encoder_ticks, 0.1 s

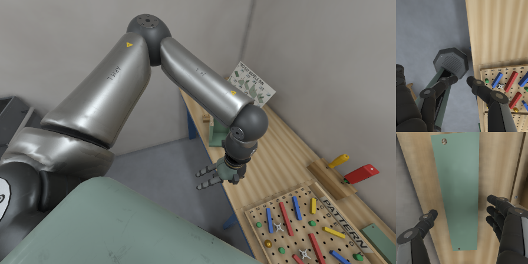R joints 43 60 -42 26 -73 -13 -90, 414 -710 45, -1 1 -100, -70 71 1, 97, tips 0 -58 145, 23 56 147, 0 56 147, -23 56 147. L joints 106 14 -107 126 -71 5 -38, 354 26 249, 0 1 -100, 50 -86 -1, 16, tips 0 18 145, 23 -103 129, 0 -16 147, -23 -102 129. Torso joints 853. Base. Camera 124 30 775, 57 28 -77, 43 -90 0
2543,2730,1565,2345,1217,1896,1024,97,0,-58,145,23,56,147,0,56,147,-23,56,147,3249,2203,829,3486,1243,2100,1610,16,0,18,145,23,-103,129,0,-16,147,-23,-102,129,853,0,0,2048

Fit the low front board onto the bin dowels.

2546,2710,1558,2327,1235,1892,1026,97,0,-58,145,23,56,147,0,57,147,-23,57,147,3249,2203,830,3487,1243,2100,1611,16,0,18,145,23,-102,130,0,-15,147,-23,-102,130,853,0,0,2048
